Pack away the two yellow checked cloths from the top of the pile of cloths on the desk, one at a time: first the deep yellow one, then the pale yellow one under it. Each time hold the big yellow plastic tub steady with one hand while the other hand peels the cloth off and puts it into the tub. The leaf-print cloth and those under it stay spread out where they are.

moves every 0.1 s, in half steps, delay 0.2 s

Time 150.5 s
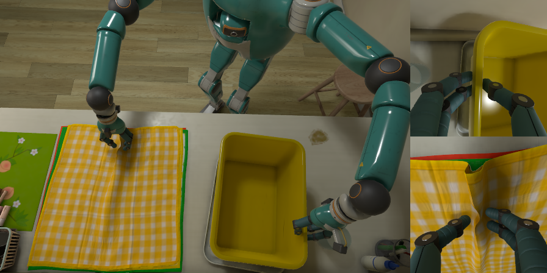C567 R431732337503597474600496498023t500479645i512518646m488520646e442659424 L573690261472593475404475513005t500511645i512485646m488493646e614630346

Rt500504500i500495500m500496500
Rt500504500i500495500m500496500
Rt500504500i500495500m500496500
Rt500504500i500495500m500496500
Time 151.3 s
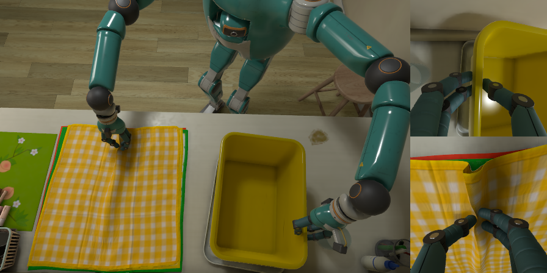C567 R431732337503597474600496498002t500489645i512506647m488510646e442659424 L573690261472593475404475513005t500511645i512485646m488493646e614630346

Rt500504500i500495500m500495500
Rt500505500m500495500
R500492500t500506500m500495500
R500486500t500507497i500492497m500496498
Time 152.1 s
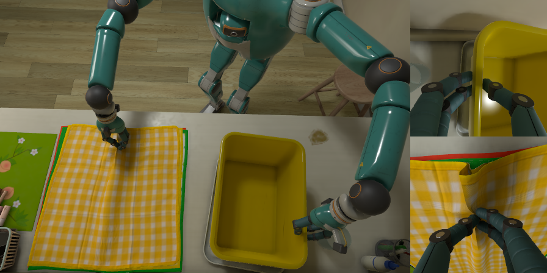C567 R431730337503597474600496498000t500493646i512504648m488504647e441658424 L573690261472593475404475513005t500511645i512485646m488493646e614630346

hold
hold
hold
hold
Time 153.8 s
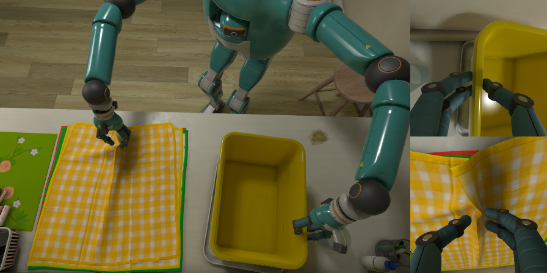C567 R431725336503596472600497498027t500477645i512520646m488521646e440654425 L573690261472593475404475513005t500511645i512485646m488493646e614629346

R494516476484502504500t500501500
R494514476484500504500
R494512476484500504500
R496510480486502502500
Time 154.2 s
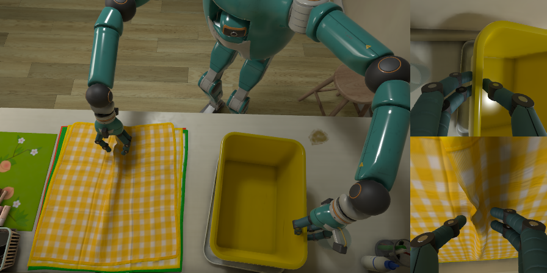C567 R430728331501592462600499498037t500472646i512526646m488526646e440657425 L573690261472593475404475513005t500511645i512485646m488493646e614629346

R498508484490502502500
R498504492494500502500
hold
hold
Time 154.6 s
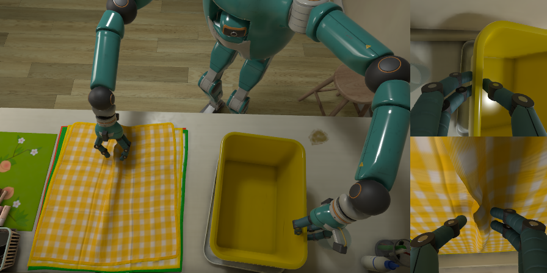C567 R429730326499589454600500497036t500473645i512526646m488526646e440660425 L573690261472593475404475513005t500511645i512485646m488493646e614629346

hold
R500502500t500505500i500495500m500496500
R500504500
Rt500505500m500496500
Rt500505500i500495500m500496500
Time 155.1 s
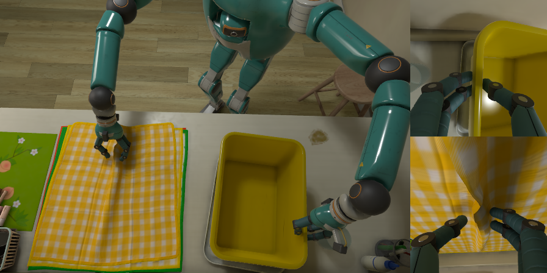C567 R429731326499588453600500498032t500475645i512524646m488525646e440660426 L573690261472593475404475513005t500511645i512485646m488493646e614629346

Rt500505500i500496500m500496500
Rt500505500i500496500m500496500
Rt500505500i500495500m500496500
Rt500505500m500496500
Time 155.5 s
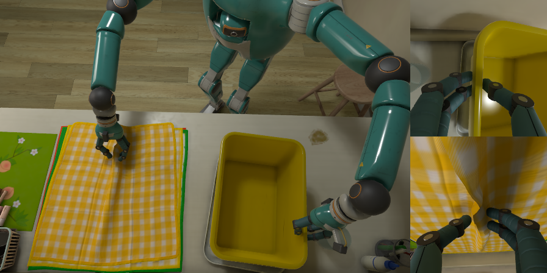C567 R429731326499588453600500498021t500481645i512519646m488520646e440660426 L573690261472593475404475513005t500511645i512485646m488493646e614629346

Rt500505500i500495500m500496500
Rt500505500i500495500m500496500
Rt500505500i500495500m500496500
Rt500505500i500495500m500496500
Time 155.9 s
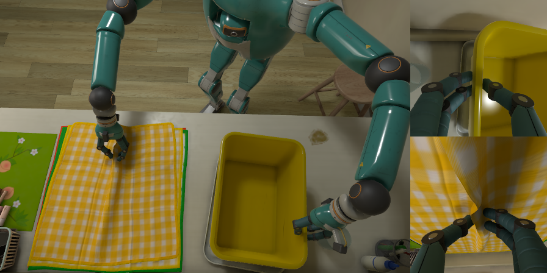C567 R429731326499588453600500498011t500487645i512514646m488516646e440660426 L573690261472593475404475513005t500511645i512485646m488493646e614629346

Rt500505500i500495500m500496500
Rt500505500i500495500m500496500
Rt500505500i500495500m500496500
Rt500505500i500495500m500496500
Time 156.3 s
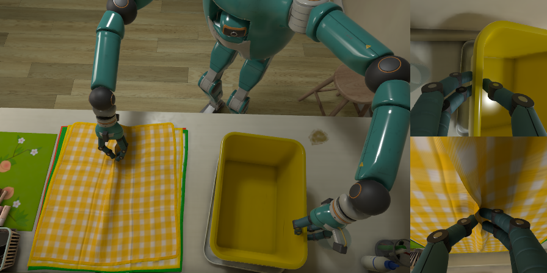C567 R429731326499588453600500498000t500493646i512509647m488511646e440660426 L573690261472593475404475513005t500511645i512485646m488493646e614629346

Rt500505499i500493499m500495500
R500498500t500502499i500492499m500494500
R500484500i500496498m500493499
R500468500m500492499
R502452496496500500500t500504498i500495498m500494498
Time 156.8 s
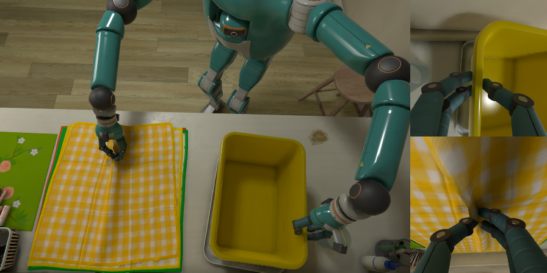C567 R429730326499588453600500498000t500493647i512506649m488509648e440660426 L573690261472593475404475513005t500511645i512485646m488493646e614629346

R502442492494502500500t500515493i500486495m500489495
R504428486488502500500t500526485i500478489m500481489e486456512
R508416480482502500500t500533478i500472484m500475485e484450514
R508408478480504500500e486452516
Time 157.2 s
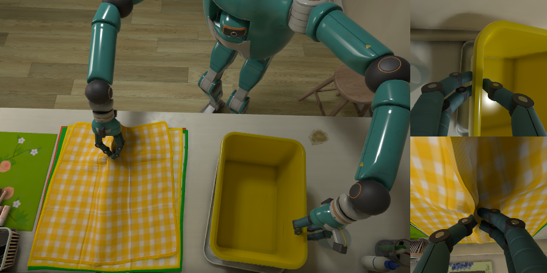C567 R429719325498587450600500497000t500493647i512506648m488506648e438655427 L573690261472593475404475513005t500511645i512485646m488493646e614629346

R508406476478504502500t500531479e490454514
R508404474476504502500m500478487e492456512
R510404474478502500500e496462512
R510406474478502500500e500462508
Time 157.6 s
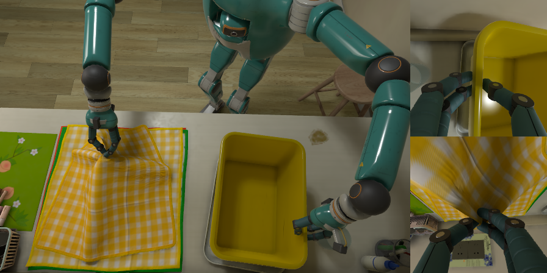C567 R431699320496578437600501494000t500494646i512506648m488504646e435644430 L573690261472593475404475513005t500511645i512485646m488493646e614629346

R510406474478504502500
R508416478480504502500
R506426480482502500500
R502458488490502500500
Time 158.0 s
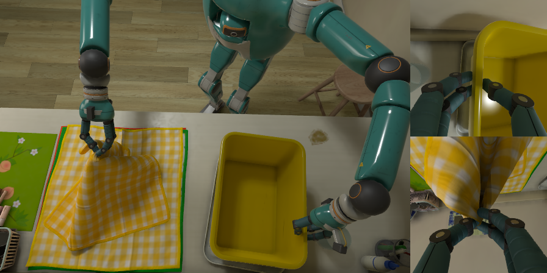C567 R433679314493567426600501492000t500494646i512506648m488504646e435636432 L573690261472593475404475513005t500511645i512485646m488493646e614629346

R500486496
hold
hold
hold
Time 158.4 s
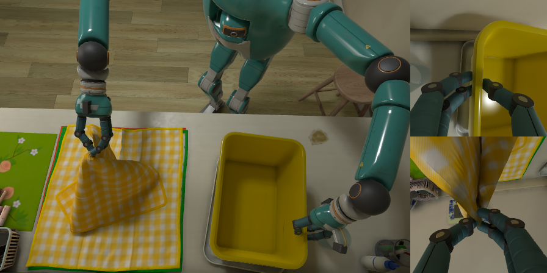C567 R434671311492562422600500490000t500494646i512506648m488504646e436633432 L573690261472593475404475513005t500511645i512485646m488493646e614629346

hold
hold
hold
hold
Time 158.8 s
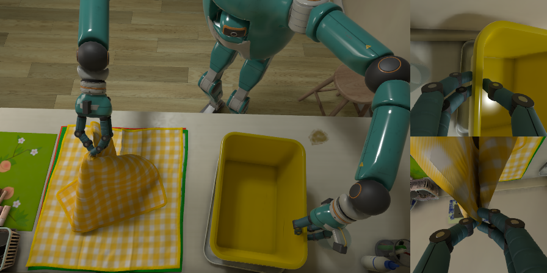C567 R434671311492562422600500490000t500494646i512506648m488504646e436633432 L573690261472593475404475513005t500511645i512485646m488493646e614629346

hold
hold
hold
hold
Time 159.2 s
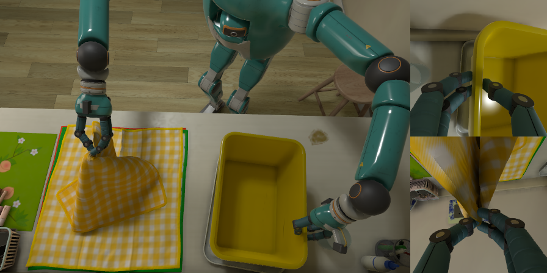C567 R434671311492562422600500490000t500494646i512506648m488504646e436633432 L573690261472593475404475513005t500511645i512485646m488493646e614629346

hold
hold
hold
hold
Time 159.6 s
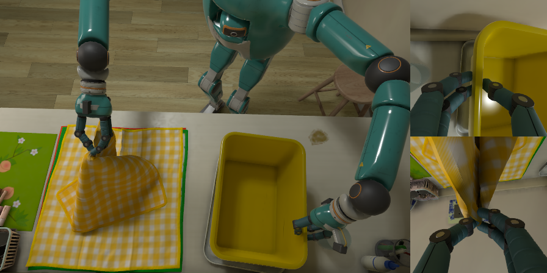C567 R434671311492562422600500490000t500494646i512506648m488504646e436633432 L573690261472593475404475513005t500511645i512485646m488493646e614629346

hold
hold
hold
hold
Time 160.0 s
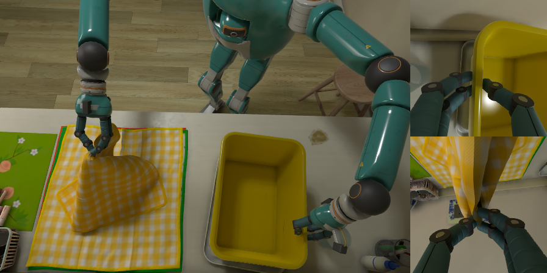C567 R434671311492562422600500490000t500494646i512506648m488504646e436633432 L573690261472593475404475513005t500511645i512485646m488493646e614629346

hold
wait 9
R506474498492500500500
R512444494484500502500
R518424492478502502500e502462512
